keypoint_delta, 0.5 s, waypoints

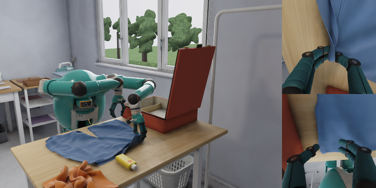R -171 554 1583, -4 100 -3, -75 -6 -66, 50, tips 0 -34 146, 12 33 147, -12 33 147. L -7 591 1270, 16 97 -18, -64 25 73, 0, tips 0 10 145, 12 -2 145, -12 -2 146. Base. Camera 624, 0 25 97, 100 1 0

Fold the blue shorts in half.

R505522508496501497502501503t500500500i500499500m500499500 L500500500t500474485i500519489m500520488 B500500500
